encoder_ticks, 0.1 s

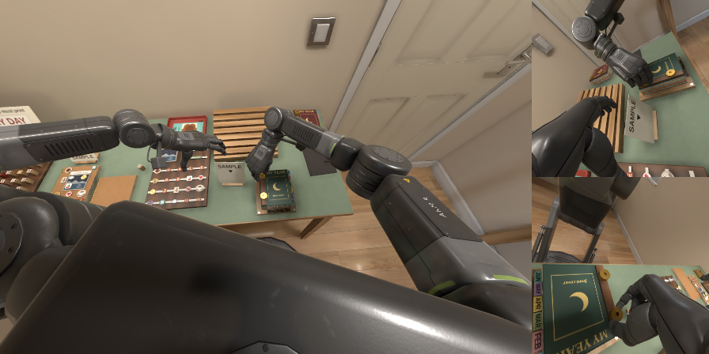R joints 64 -9 -87 51 103 -84 -101, 356 129 78, 1 0 -100, -92 39 -1, 9, tips 15 30 124, 16 63 125, 6 44 68, -10 40 60, -20 39 55. L joints 96 94 -122 128 81 -34 -11, 308 314 164, 0 -1 -100, -72 69 -1, 96, tips 15 23 116, 22 -117 117, 4 -117 119, -13 -118 115, -28 -113 96. Torso joints 396. Base. Head 17 62. Camera 53 23 669, 45 13 -88, 29 -96 0
2780,1945,1052,2626,3215,1087,899,9,15,30,124,16,63,125,6,44,68,-10,40,60,-20,39,55,3146,3119,662,3506,2968,1664,1917,96,15,23,116,22,-117,117,4,-117,119,-13,-118,115,-28,-113,96,396,0,0,2048,2241,2752

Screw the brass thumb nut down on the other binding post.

2769,2011,1056,2726,3207,1189,1060,0,16,39,121,17,54,122,6,44,66,-10,40,58,-21,39,53,3144,3116,660,3506,2963,1667,1921,96,15,23,116,21,-117,117,4,-118,118,-13,-118,115,-28,-114,95,397,0,0,2048,2240,2752
